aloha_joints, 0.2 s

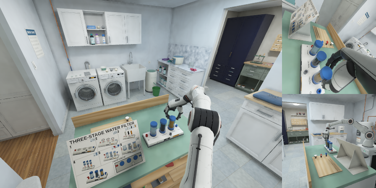R joints 35 48 56 8 97 -132, 688 -272 1024, 1 0 -100, 51 86 1, 53, tips 22 26 177, 34 101 178, 9 100 178, -14 57 94, -30 56 85. Torso joints 550. Base. Camera 32 136 1644, 86 -18 -48, -20 -98 0
[0.606, 0.839, 0.979, 0.147, 1.690, -2.302, 0.39, 0.022, 0.026, 0.177, 0.034, 0.101, 0.178, 0.009, 0.100, 0.178, -0.014, 0.057, 0.094, -0.030, 0.056, 0.085, 0.550, 0.000, 0.000, 0.000]

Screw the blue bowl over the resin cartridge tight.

[0.607, 0.854, 0.962, 0.141, 1.705, -2.296, 0.35, 0.022, 0.031, 0.176, 0.034, 0.100, 0.178, 0.009, 0.099, 0.177, -0.014, 0.057, 0.094, -0.030, 0.056, 0.085, 0.550, 0.000, 0.000, 0.000]
